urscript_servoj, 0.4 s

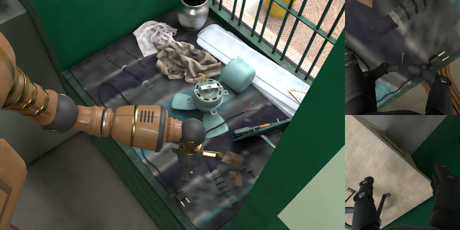R joints 26 0 89 0 -115 -90, 579 -237 276, 0 0 -100, 0 100 0, 126, tips 0 -75 145, 23 74 147, 0 74 147, -23 74 147. L joints 2 17 79 17 -81 79, 444 365 44, 0 0 -100, -13 -99 0, 13, tips 0 19 128, 23 -101 131, 0 -12 129, -23 -101 131. Torso joints 888. Camera 445 -69 1093, -6 51 -86, 99 11 0
servoj([0.4569, -0.0003, 1.5507, -0.0005, -2.0079, -1.5707]) # right
rq_move(0) # right
set_thumb([0.000, -0.075, 0.145]) # right
set_index([0.023, 0.074, 0.147]) # right
set_middle([0.000, 0.074, 0.147]) # right
set_ring([-0.023, 0.074, 0.147]) # right
servoj([0.0302, 0.2891, 1.3817, 0.2949, -1.4201, 1.3810]) # left
rq_move(229) # left
set_thumb([0.000, 0.019, 0.128]) # left
set_index([0.023, -0.101, 0.131]) # left
set_middle([0.000, -0.012, 0.129]) # left
set_ring([-0.023, -0.101, 0.131]) # left
set_torso([0.888])

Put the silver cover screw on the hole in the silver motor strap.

servoj([0.0336, 0.2773, 1.3686, 0.2655, -1.4109, 1.3833]) # left
rq_move(231) # left
set_thumb([0.000, 0.016, 0.127]) # left
set_index([0.023, -0.101, 0.130]) # left
set_middle([0.000, -0.011, 0.128]) # left
set_ring([-0.023, -0.101, 0.130]) # left
